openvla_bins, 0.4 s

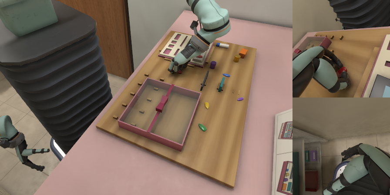R -410 250 738, 89 33 31, -42 85 33, 81, tips 13 -10 103, 18 89 104, 3 90 105. L 114 -95 680, -7 54 84, 82 -44 35, 7, tips 14 -25 91, 15 -51 92, 6 -38 53. Base. Camera 1255, -2 -67 -74

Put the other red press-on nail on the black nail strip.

128 128 128 128 128 128 255 128 128 128 128 128 128 128 128 128 128 127 127 128 128 128 0 128 128 128 128 128 128 128 128 128 128 128 128
